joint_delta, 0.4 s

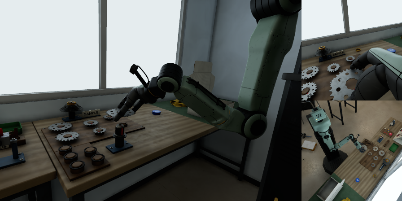R joints -82 -3 125 -46 -89 100, 302 437 133, 25 60 -76, 95 -32 6, 103, tips 21 -3 150, 30 115 151, 8 123 150, -14 52 67. Torso joints 642. Base. Camera -327 555 331, 91 -35 -23, -34 -94 6

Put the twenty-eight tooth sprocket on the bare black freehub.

R443502465470477567485t500505501i500500500m500495501r500500500 B500500500
